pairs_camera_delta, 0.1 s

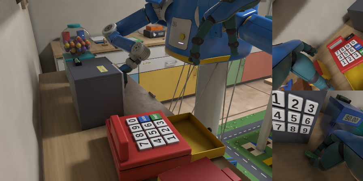R -88 4 1026, -3 99 10, -99 -4 14, 4, tips 16 33 123, 16 61 124, 6 44 72. L 179 -83 477, 3 90 43, 92 -19 35, 96, tips 15 12 123, 21 -106 124, 4 -106 125. Camera 451, -2 -90 -42

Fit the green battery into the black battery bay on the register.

R: position x=+0 y=+6 z=+0 rotation rx=-0.1 ry=+0.0 rz=+0.0 grip=+11 thumb thumb_x=-1 thumb_y=-7 thumb_z=+2 index index_x=-1 index_y=+7 index_z=+2 middle middle_x=+0 middle_y=+0 middle_z=+2 | L: position x=+0 y=+0 z=+0 rotation rx=-0.1 ry=+0.0 rz=+0.0
